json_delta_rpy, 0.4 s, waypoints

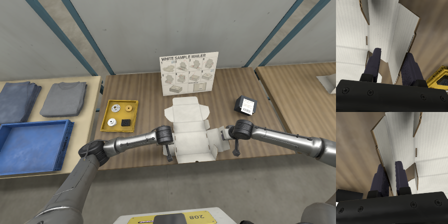R 333 -365 127, 0 0 -100, 0 100 0, 15. L 331 4 127, 0 0 -100, 0 100 0, 39. Base. Head -4 66. Camera 219 -4 815, 41 -3 -91, -7 -100 0

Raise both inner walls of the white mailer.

{"right": {"position": {"x": -29.0, "y": 27.3, "z": 34.8}, "rotation": {"roll": 0.0, "pitch": -0.1, "yaw": -18.7}, "grip": 0.43}, "left": {"position": {"x": 16.6, "y": -11.8, "z": 36.0}, "rotation": {"roll": 0.4, "pitch": -0.1, "yaw": -13.5}, "grip": 1.00}}
